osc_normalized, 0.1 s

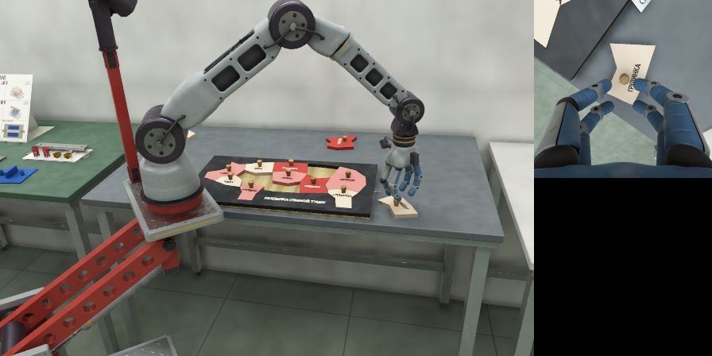R 864 -229 67, 0 0 -100, 100 8 0, 29, tips 19 -23 147, 18 22 147, -18 22 147, -18 -22 147. Base. Camera 54 -1172 739, 35 82 -45, 91 -42 -6

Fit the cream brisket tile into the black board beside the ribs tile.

[0.006, -0.002, -0.006, -0.003, -0.001, 0.009, 0.53, 0.000, 0.000, 0.000, 0.000, 0.000, 0.000, 0.000, 0.000, 0.000, 0.000, 0.000, 0.000, 0.000, 0.000, 0.000]
